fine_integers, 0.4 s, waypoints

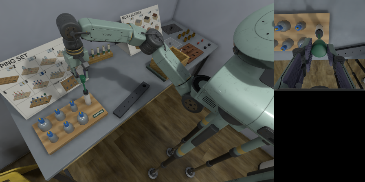R 660 371 1076, 0 0 -100, -3 -100 0, 30. Base. Camera 177 559 1610, 38 -49 -79, -69 -71 11
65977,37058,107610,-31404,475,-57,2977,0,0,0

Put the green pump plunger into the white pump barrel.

66046,37002,106692,-31407,478,-59,2391,1,0,0
